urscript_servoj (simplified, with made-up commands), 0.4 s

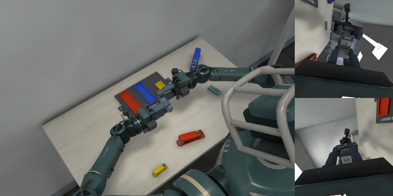R joints 56 39 -70 95 -26 35 -1, 478 20 148, 7 100 -1, 1 -1 -100, 39. L joints 73 52 -95 104 4 39 -24, 425 27 146, -2 -100 0, 1 0 100, 31. Torso joints 257. Base. Camera -68 467 1124, 47 -34 -81, -59 -81 -1
right: servoj([0.9858, 0.6871, -1.2206, 1.6646, -0.4491, 0.6053, -0.0104])
right: rq_move(165)
left: servoj([1.2710, 0.9035, -1.6573, 1.8183, 0.0751, 0.6801, -0.4191])
left: rq_move(184)
set_torso([0.257])
set_base([0.000, 0.000, 0.0000])

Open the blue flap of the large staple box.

right: servoj([0.9772, 0.7294, -1.1936, 1.6293, -0.4227, 0.7442, -0.0323])
left: rq_move(186)
